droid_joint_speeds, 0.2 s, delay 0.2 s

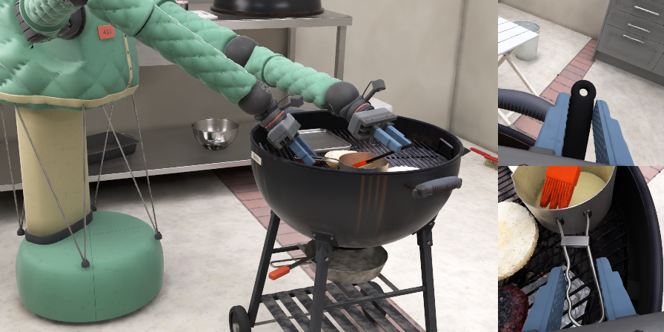R joints -65 139 39 100 -136 28 84, 940 -288 755, 70 13 -70, 18 -98 0, 31. L joints 76 -15 -66 27 -151 22 32, 1166 -313 831, 84 -44 -33, -46 -89 0, 24. Torso joints 494. Camera 1451 -1794 1294, -39 86 -33, 91 42 2

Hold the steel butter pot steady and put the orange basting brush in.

[0.00, 0.00, 0.00, 0.00, 0.00, 0.00, 0.00, 1.00, -0.02, 0.00, 0.00, -0.01, 0.04, 0.00, -0.02, 1.00, 0.000]
